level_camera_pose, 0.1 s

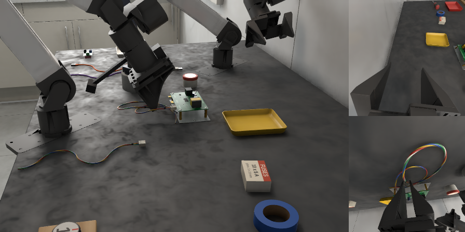R -58 356 798, 50 86 12, -23 0 97, 14. L 274 246 991, 23 57 -79, -97 21 -13, 75. Camera 379, 0 43 90, 100 1 0
R486589449550586512477500597014 L569561498523557421403521487075

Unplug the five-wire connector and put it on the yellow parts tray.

R485589449549587512477500597004
